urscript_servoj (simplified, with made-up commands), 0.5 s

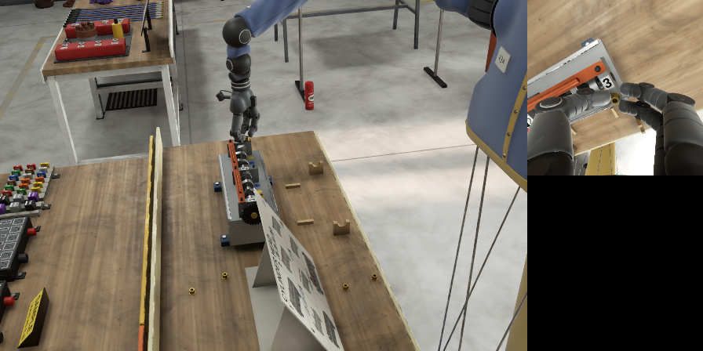R joints 103 67 -125 95 -67 3 -121, 692 -623 172, 0 0 -100, -53 -84 0, 12, tips 0 -18 159, 15 16 160, -15 17 160. Torso joints 878. Base. Camera 873 1090 1081, -12 -84 -52, -98 17 -5
servoj([1.8037, 1.1756, -2.1811, 1.6498, -1.1708, 0.0469, -2.1188])
rq_move(235)
set_thumb([0.000, -0.018, 0.159])
set_index([0.015, 0.016, 0.160])
set_middle([-0.015, 0.017, 0.160])
set_torso([0.878])
set_base([0.000, 0.000, 0.0000])

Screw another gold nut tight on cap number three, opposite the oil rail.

servoj([1.8203, 1.1663, -2.2054, 1.6516, -1.1600, 0.0557, -2.6501])
set_thumb([0.000, -0.018, 0.158])
set_base([0.000, 0.000, 0.0003])
